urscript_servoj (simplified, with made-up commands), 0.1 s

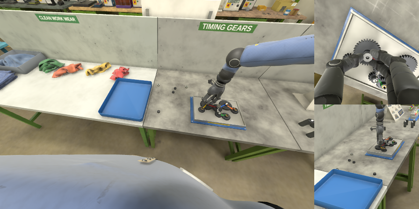R joints 109 31 -128 110 -58 6 -142, 715 -169 76, 0 0 -100, 61 -79 0, 14, tips 0 -19 176, 15 18 178, -15 17 178. Torso joints 716. Base. Camera 125 21 713, 55 21 -81, 35 -93 0
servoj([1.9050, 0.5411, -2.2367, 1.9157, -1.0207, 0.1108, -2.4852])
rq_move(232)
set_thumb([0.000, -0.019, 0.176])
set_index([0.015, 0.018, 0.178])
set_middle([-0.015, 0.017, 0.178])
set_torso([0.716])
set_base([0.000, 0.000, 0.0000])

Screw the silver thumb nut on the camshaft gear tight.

servoj([1.8666, 0.5574, -2.1781, 1.9072, -1.0767, 0.0901, -2.0883])
rq_move(255)
set_thumb([0.000, 0.011, 0.161])
set_index([0.015, -0.005, 0.168])
set_middle([-0.015, -0.006, 0.168])
set_base([0.000, 0.000, 0.0002])
